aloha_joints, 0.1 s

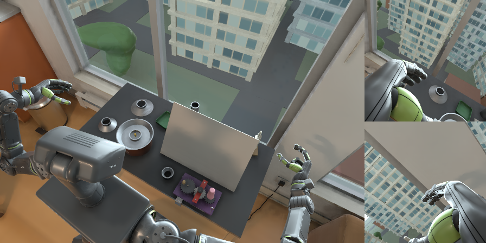R joints 85 72 -110 71 -135 -29 -51, 614 -437 248, 54 83 -13, 84 -54 4, 71, tips 15 3 124, 24 88 126, 6 91 125, -10 40 66, -21 39 59. L joints -25 51 92 134 92 -96 73, 268 431 389, 58 -56 -59, -68 -73 2, 81, tips 15 2 124, 21 -94 126, 4 -94 125, -12 -95 122, -28 -95 107. Torso joints 392. Base. Camera -33 -321 1111, 50 32 -81, 55 -84 1
[-0.434, 0.898, 1.612, 2.346, 1.614, -1.673, 1.270, 0.84, 0.015, 0.002, 0.124, 0.021, -0.094, 0.126, 0.004, -0.094, 0.125, -0.012, -0.095, 0.122, -0.028, -0.095, 0.107, 1.483, 1.259, -1.924, 1.243, -2.350, -0.504, -0.882, 0.74, 0.015, 0.003, 0.124, 0.024, 0.088, 0.126, 0.006, 0.091, 0.125, -0.010, 0.040, 0.066, -0.021, 0.039, 0.059, 0.392, 0.000, 0.000, 0.000]

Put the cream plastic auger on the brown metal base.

[-0.419, 0.821, 1.431, 2.352, 1.610, -1.559, 1.140, 0.73, 0.015, -0.005, 0.125, 0.021, -0.090, 0.126, 0.004, -0.092, 0.125, -0.013, -0.092, 0.122, -0.027, -0.094, 0.107, 1.394, 1.180, -1.896, 1.171, -2.285, -0.553, -0.931, 0.55, 0.015, 0.012, 0.124, 0.024, 0.080, 0.126, 0.006, 0.082, 0.125, -0.010, 0.040, 0.066, -0.021, 0.039, 0.059, 0.392, 0.000, 0.000, 0.000]
